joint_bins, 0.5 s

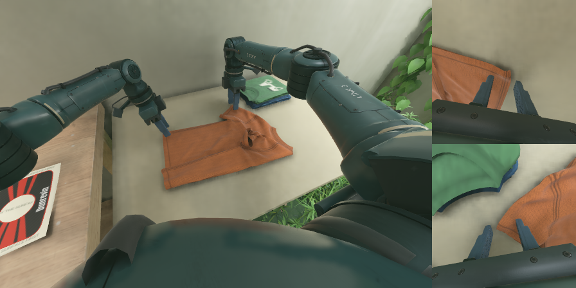R joints 88 29 -96 36 -84 90 103, 605 -348 24, -11 1 -99, -99 12 11, 45. L joints 85 -2 -90 43 102 -80 -54, 562 -53 31, -11 -27 -96, 99 -13 -8, 39. Torso joints 320. Base. Head -25 48. Camera 101 -33 426, 61 -28 -74, -42 -91 0

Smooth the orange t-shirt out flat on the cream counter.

124 125 128 122 128 124 125 104 123 126 127 123 125 131 125 90 128 128 128 128 128 128
